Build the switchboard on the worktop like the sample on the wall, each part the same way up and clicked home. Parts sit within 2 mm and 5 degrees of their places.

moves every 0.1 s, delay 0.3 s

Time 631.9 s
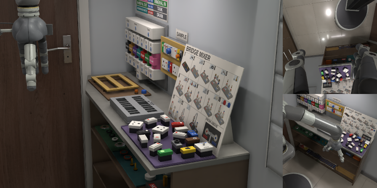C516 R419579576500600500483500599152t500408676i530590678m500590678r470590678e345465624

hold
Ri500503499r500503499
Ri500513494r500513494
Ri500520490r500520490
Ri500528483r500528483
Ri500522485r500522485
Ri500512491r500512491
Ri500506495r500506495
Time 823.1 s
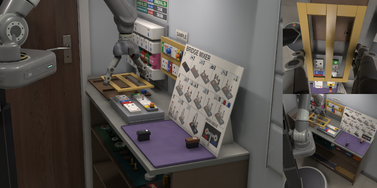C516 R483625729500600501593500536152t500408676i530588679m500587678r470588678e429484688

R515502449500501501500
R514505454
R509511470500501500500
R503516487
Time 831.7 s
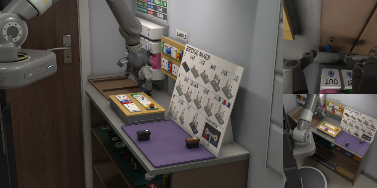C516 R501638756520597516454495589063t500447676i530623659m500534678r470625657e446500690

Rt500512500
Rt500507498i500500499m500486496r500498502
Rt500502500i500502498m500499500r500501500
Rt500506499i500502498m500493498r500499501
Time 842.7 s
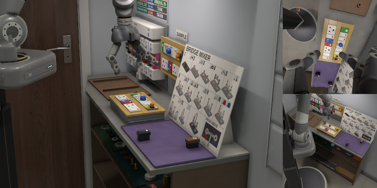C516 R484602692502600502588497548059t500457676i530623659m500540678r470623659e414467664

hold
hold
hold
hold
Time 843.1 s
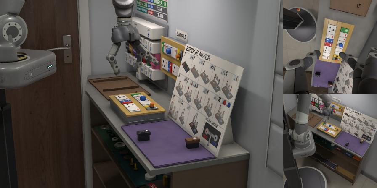C516 R484602692502600502588497548059t500457676i530623659m500540678r470623659e414467664

done
